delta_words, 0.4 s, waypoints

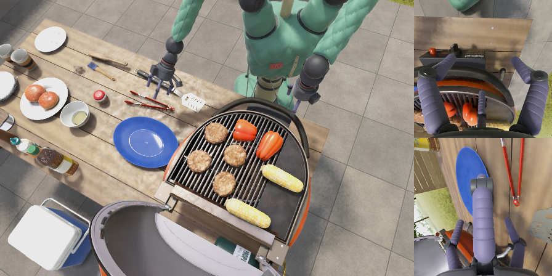R -315 1012 647, -47 74 -48, -2 53 85, 102. L 303 941 522, 0 100 0, 100 0 3, 102. Camera 1175, -7 92 38, 100 7 0

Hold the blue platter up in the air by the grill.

R left 10 down 17 near 50 tipnear 23 cw 11 tipright 11 open 1 L right 0 tipaway 0
